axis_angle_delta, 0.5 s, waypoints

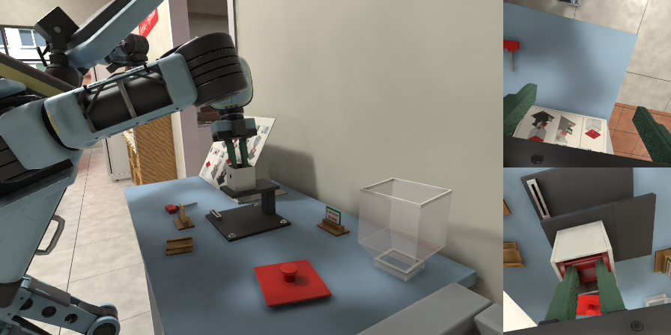R 509 -145 160, 0 -27 -96, 100 0 0, 21. L 333 275 315, 0 0 -100, 0 100 0, 110. Base. Camera 207 -829 338, 43 87 -24, 89 -45 -4

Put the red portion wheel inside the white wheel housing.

right position: 0.0 0.0 0.3; gripper: 0.9
left position: 0.0 0.0 0.0
